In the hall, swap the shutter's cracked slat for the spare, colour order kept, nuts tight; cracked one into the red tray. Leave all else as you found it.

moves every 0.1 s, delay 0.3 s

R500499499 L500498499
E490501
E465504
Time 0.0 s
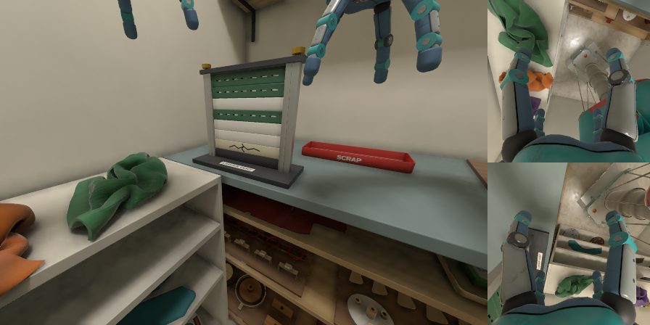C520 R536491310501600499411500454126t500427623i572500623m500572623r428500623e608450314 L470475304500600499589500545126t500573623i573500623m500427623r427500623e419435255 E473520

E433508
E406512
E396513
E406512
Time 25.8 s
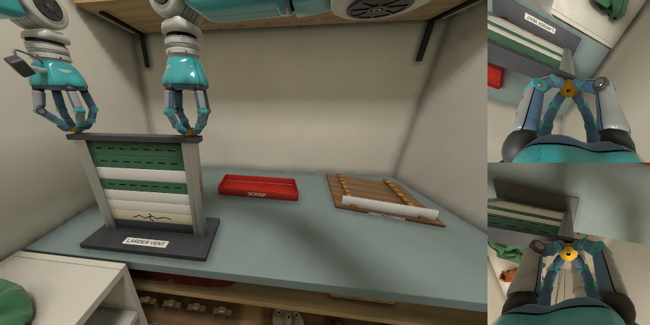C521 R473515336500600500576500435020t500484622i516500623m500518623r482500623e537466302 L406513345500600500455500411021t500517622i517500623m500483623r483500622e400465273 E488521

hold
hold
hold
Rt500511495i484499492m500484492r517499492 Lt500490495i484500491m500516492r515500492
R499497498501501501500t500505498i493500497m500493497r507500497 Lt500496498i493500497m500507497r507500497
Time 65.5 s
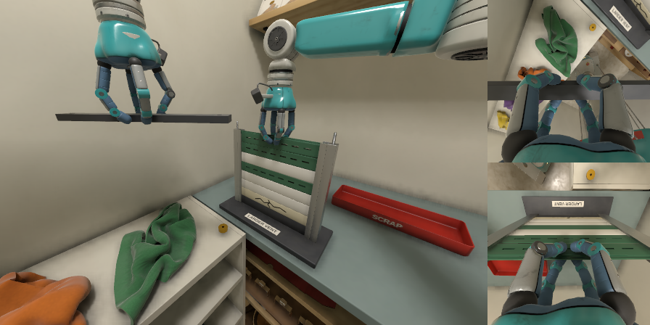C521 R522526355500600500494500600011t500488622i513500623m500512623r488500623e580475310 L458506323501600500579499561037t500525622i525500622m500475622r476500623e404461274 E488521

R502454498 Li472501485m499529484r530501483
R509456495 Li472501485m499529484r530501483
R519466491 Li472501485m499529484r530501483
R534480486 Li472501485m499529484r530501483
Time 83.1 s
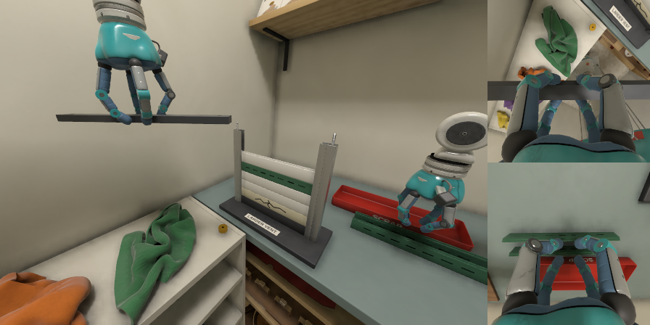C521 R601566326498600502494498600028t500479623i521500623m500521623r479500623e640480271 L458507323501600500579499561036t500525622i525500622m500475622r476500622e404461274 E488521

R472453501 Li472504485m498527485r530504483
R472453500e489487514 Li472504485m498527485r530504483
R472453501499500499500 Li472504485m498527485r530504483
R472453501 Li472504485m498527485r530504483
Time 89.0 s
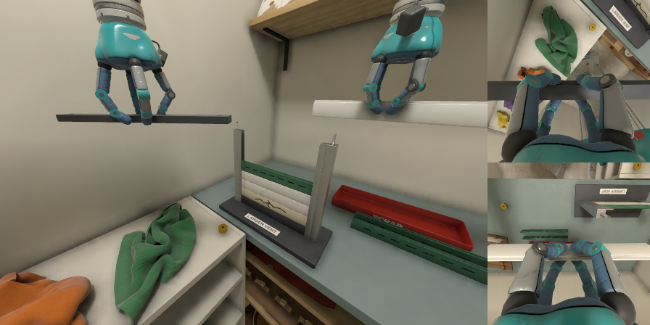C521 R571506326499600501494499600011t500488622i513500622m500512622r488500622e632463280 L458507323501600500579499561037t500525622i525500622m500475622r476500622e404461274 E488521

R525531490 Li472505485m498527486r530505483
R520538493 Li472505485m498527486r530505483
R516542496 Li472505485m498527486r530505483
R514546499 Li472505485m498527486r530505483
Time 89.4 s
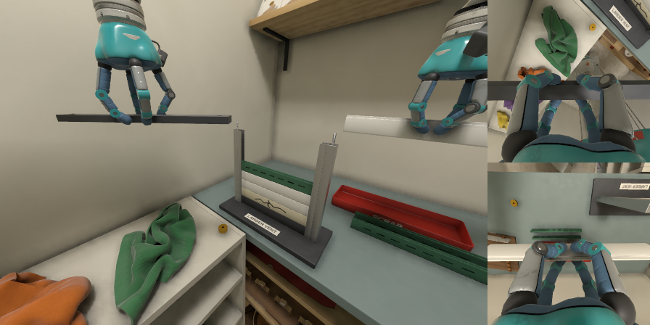C521 R585516320499600500494500600011t500488622i513500622m500512622r488500622e640462268 L458507323501600500579499561037t500525622i525500622m500475622r476500622e404461274 E488521

R513548500 Li472505485m498527486r530505483
R512550500e500515504 Li472505485m498527486r530505483
R512549501501500499500 Li472505485m498527486r530505483
R512549501 Li472505485m498527486r530505483
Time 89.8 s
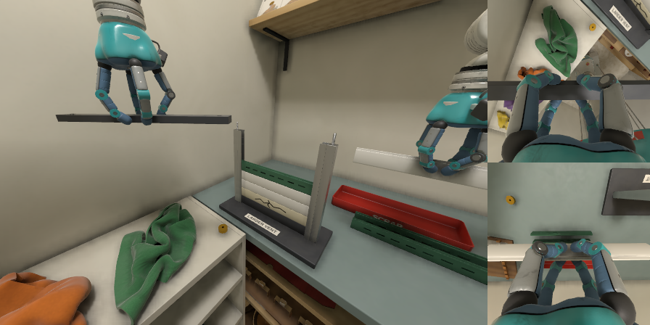C521 R592533318498600500494500600011t500488622i513500622m500512622r488500622e642465266 L458507323501600500579499561037t500525622i525500622m500475622r476500622e404461274 E488521

R512550500 Li472505485m498527486r530505483
R510548500 Li472505485m498527486r530505483
R508545500 Li472505485m498527486r530505483
R505536500 Li472505485m498527486r530505483
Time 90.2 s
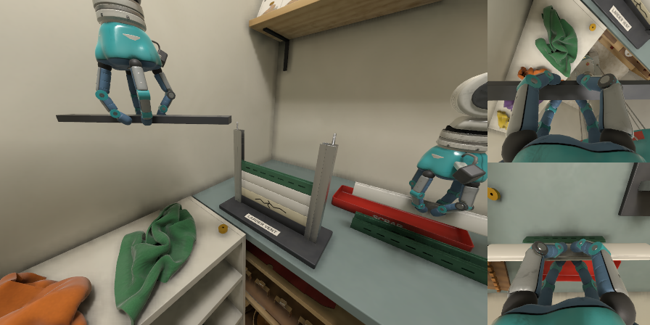C521 R597559319499600500494500600011t500488622i513500622m500512622r488500622e641476268 L458507323501600500579499561037t500525622i525500622m500475622r476500622e404461274 E488521

R503526499 Li472505485m498527486r530505483
R501514500 Li472505485m498527486r530505483
R500504499 Li473505485m498527486r530505483
Li473505485m498527486r530505483
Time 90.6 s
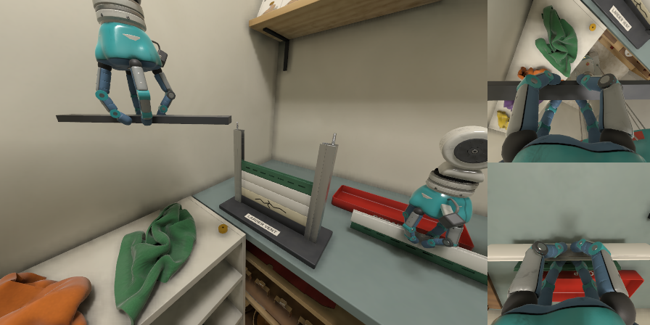C521 R600576319499600500494500600011t500488622i513500622m500512622r488500622e640484270 L458507323501600500579499561037t500525622i525500622m500475622r476500622e404461274 E488521

Li472505485m498527486r530505483
Li472505485m498527486r530505483
Li473505485m498527486r530505483
Li473505485m498527486r530505483
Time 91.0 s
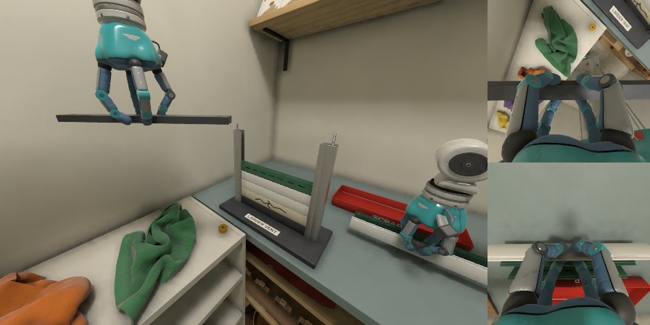C521 R600580319499600501494499600011t500488622i513500622m500512622r488500622e640486270 L458507323501600500579499561037t500525622i525500622m500475622r476500622e404461274 E488521

R501502500 Li473505485m498527486r530505483
R501507499501500501500 Li473505485m498526486r530505483
R501512498 Li473505485m498526486r530505483
R501513499 Li473505485m498526486r530505483
R500511499 Li473505485m498526486r530505483
R500507499 Li473505485m498526486r530505483
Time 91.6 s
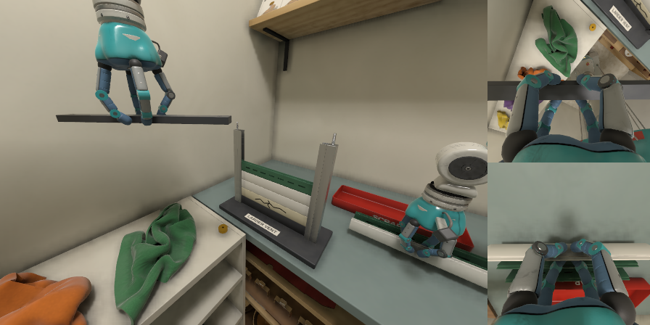C521 R601582319498600501494498600011t500488622i513500622m500512622r488500622e639487270 L458507323501600500579499561037t500525622i525500622m500475622r476500622e404461274 E488521

R501503499 Li473505485m498526486r530505483
R501501499 Li473505485m498526486r530505483
R500500499t500516490i475499482m501475482r525499482 Li473505485m498526486r530505483
Li473505485m498526486r530505483
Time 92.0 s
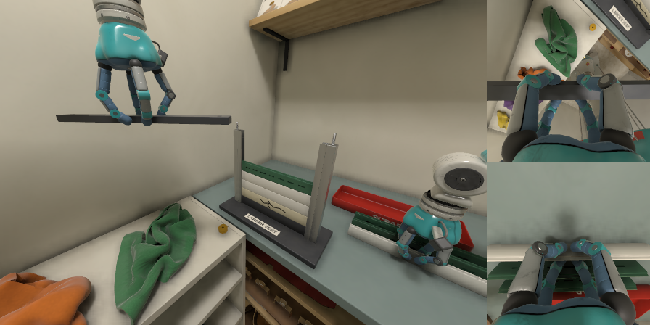C521 R601587319498600501494498600011t500488622i513500622m500512622r488500622e639490271 L458507323501600500579499561037t500525622i525500622m500475622r476500622e404461274 E488521

Rt500515491i476499484m501476484r524499484 Li473505485m498526486r530505483
Rt500508496i488500493m500487493r512500493 Li473505485m498526486r530505483
Rt500499500i500500501m500500501r500500501 Li473505485m498526486r530505483
Rt500498500i502500500m500502500r498500500 Li473505485m498526486r530505483
Rt500497500i503500500m500503500r497500500 Li473505485m498526486r530505483
R500500499t500497499i504500499m500504499r497500499 Li473505485m498526486r530505483
R500499499t500497500r497500500 Li473505485m498526486r530505483
R500493499i503500500m500503500r497500500 Li473505485m498526486r530505483
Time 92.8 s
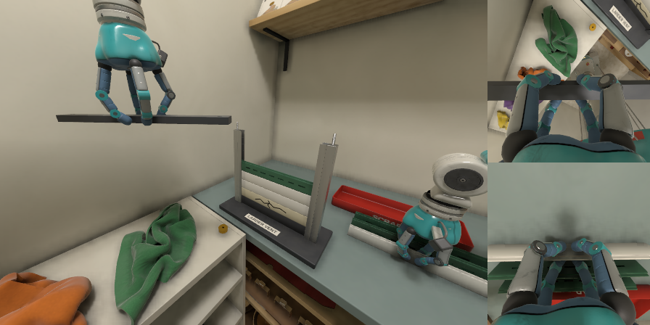C521 R601587319498600502494498600016t500485622i515500622m500514623r486500622e639491271 L458507323501600500579499561037t500525622i525500622m500475622r476500622e404461274 E488521

R500483499i501500500r498500500 Li473505485m498526486r530505483
R497471500i501500500m500502500r498500500e503480500 Li473505485m498526486r530505483
R493459500t500498501i501500501m500502501r498500501 Li473505485m498526486r530505483
R486452502i502500501m500502501r498500501 Li473505485m498526486r530505483
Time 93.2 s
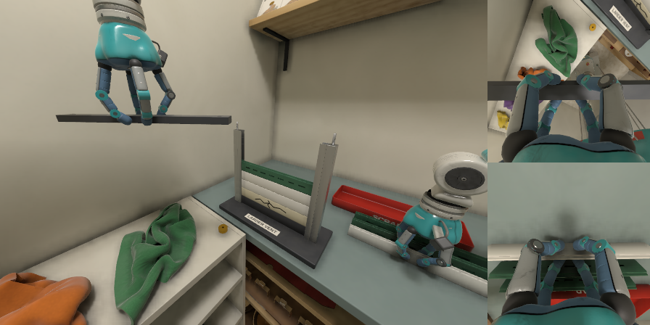C521 R601584319498600501494498600022t500482622i518500622m500518622r482500622e639489270 L458507323501600500579499561037t500525622i525500622m500475622r476500622e404461274 E488521

R479451503t500498501r498500501 Li473505485m498526486r530505483
R475450504m500501500 Li473505485m498526486r530505483
R474450504499500500500t500499500m500501500 Li473505485m498526486r530505483
R474450505 Li473505485m498526486r530505483
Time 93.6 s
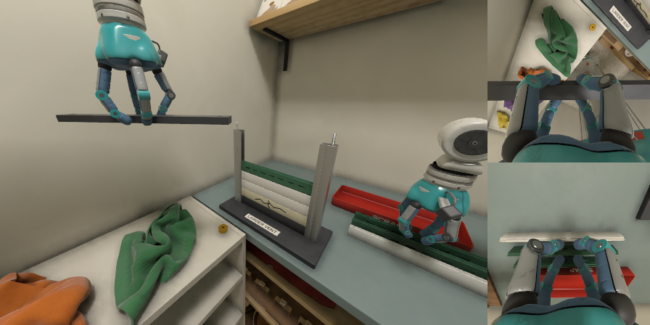C521 R595565320498600502494498600026t500481623i520500623m500520623r481500623e640479270 L458507323501600500579499561037t500525622i525500622m500475622r476500622e404461274 E488521

R474450505 Li473505485m498526486r530505483
R474451504 Li473505485m498526486r530505483
R473451504 Li473505485m498526486r530505483
R473451505 Li473505485m498526486r530505483
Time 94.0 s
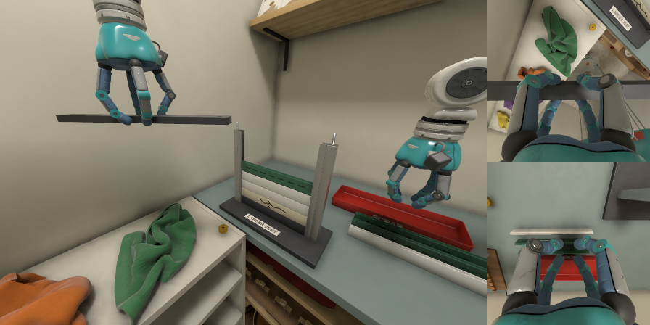C521 R584544323499600501494499600027t500480623i520500623m500520623r480500623e638473274 L458507323501600500579500561037t500525622i525500622m500475622r476500622e404461274 E488521

R474453506499500499500 Li473505485m498526486r530505483
R472458508e478490524 Li473505485m498526486r530505483
R469464511 Li473506485m498526486r530505483
R465472515 Li473506485m498526486r530505483
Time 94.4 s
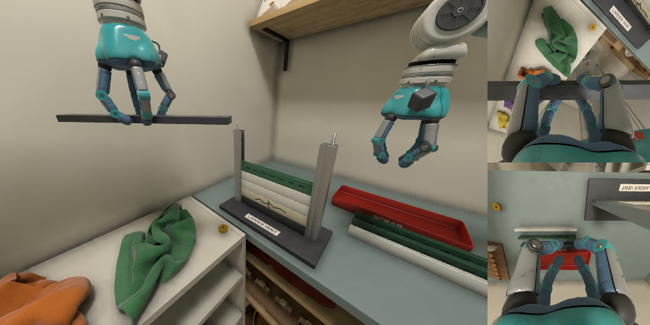C521 R573525325499600501494499600027t500480623i520500623m500520623r480500623e634470279 L458507323501600500579499561037t500525622i525500622m500475622r476500622e404461274 E488521

R461480519500501501500 Li473506485m498526486r530505483
R458488523 Li473506486m498526487r530505483
R455495527 Li473506486m498526487r530505483
R455500528 Li473506485m498526486r530505483
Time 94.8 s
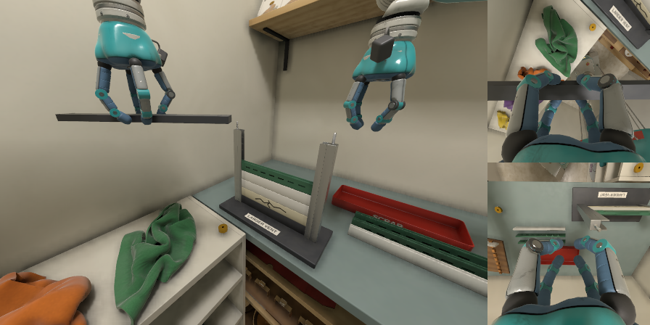C521 R559511331500600500494500600027t500480623i520500623m500520623r480500623e623467291 L458507323501600500579499561037t500525622i525500622m500475622r476500622e404461274 E488521

R456502527 Li473506485m498526486r530505483
R461509524 Li473506485m498526486r530505483
R467518521 Li473506485m498526486r530505483
R475530516 Li473506485m498526486r530505483
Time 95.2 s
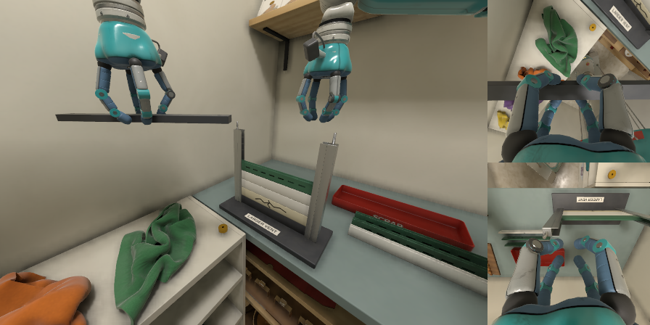C521 R537510344500600500495500600027t500480623i520500623m500520623r480500623e598468305 L458507323501600500579499561037t500525622i525500622m500475622r476500622e404461274 E488521

R484541512 Li473506486m498526487r530505483
R489549509e485522503 Li473506486m498526487r530505483
R491550507 Li473506485m498526486r530505483
R493545505 Li473506485m498526486r530505483
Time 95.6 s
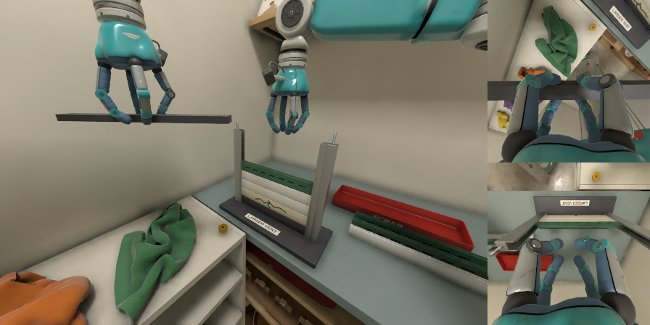C521 R526520351500600500495500600027t500480623i520500623m500520623r480500623e587472309 L458507323501600500579499561037t500525622i525500622m500475622r476500622e404461274 E488521

R495538503m500499500r501500500 Li473506485m498526486r530506483
R497528502t500504500i496500500m500495500r505500500 Li473506486m498526487r530506483
R499521500 Li473506486m498526487r530506483
R500512499t500504500m500495500r505500500 Li473506486m498526487r530506483
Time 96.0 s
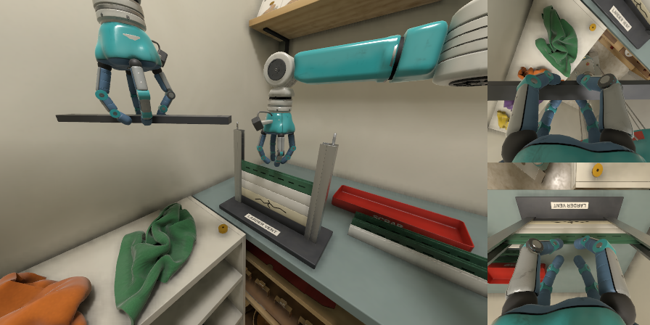C521 R522542354500600500495500600027t500480623i520500623m500520623r480500623e581483309 L458507323501600500579499561037t500525622i525500622m500475622r476500622e404461274 E488521

R501504499500500500500t500504500i496500500m500495500r506500500 Li473506485m498526486r530506483
Rt500504500i496500500m500495500r505500500 Li473506485m498526486r530506483
Rt500499500i496500500m500494500r501500500 Li473506485m498526486r530506483
Rt500504498i494500497m500493496r508500496 Li473506486m498526487r530506483
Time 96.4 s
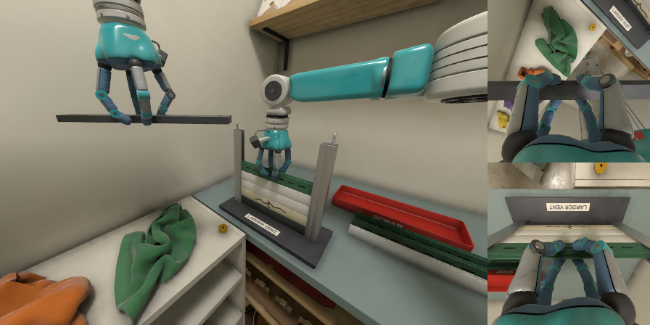C521 R521550355500600500494500600018t500484623i516500623m500515623r485500624e578488309 L458507323501600500579499561037t500525622i525500622m500475622r476500622e404461274 E488521

Rt500512493i483500490m500483489r518500489 Li473506486m497526487r530506483
Rt500519488i475500482m500474481r527500481 Li473506486m497526487r530506483
R500493499t500519488i474500482m500474481r527500481 Li473506485m497526486r530506483
R500484499t500518489i475500483m500475482 Li473506485m497526486r530506483
R500471499t500517490 Li473506486m497526487r530506483
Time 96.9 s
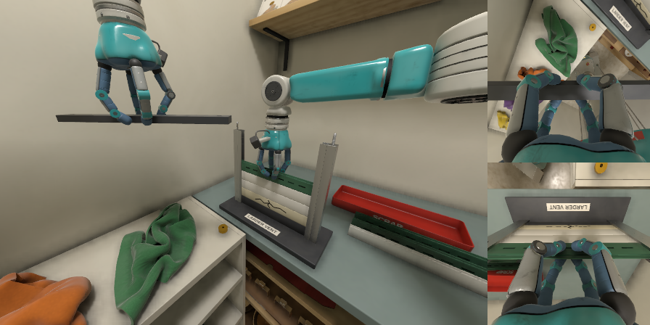C521 R521550355500600500494500600013t500486622i514500622m500512622r488500623e578488308 L458507323501600500579499561037t500525622i525500622m500475622r476500622e404461274 E488521

R500458498 Li473506486m497526487r530506483
R500449498e503473502 Li473506486m497526487r530506483
R501445499e502470501 Li473506486m497526487r530506483
R500443499e498470501 Li473506486m497526487r530506483
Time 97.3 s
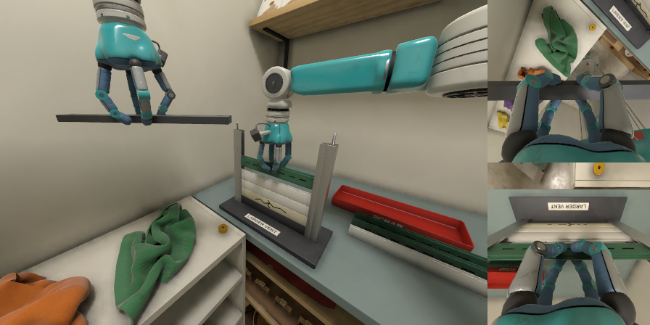C521 R521542355500600500494500600011t500487622i513500622m500512622r488500622e579483309 L458507323501600500579499561037t500525622i525500622m500475622r476500622e404461274 E488521

R500444499 Li473506486m497526487r530506483
R503448497 Li473506486m497526487r530506483
R507454493 Li473506486m497526487r530506483
R517467486 Li473506486m497526487r530506483
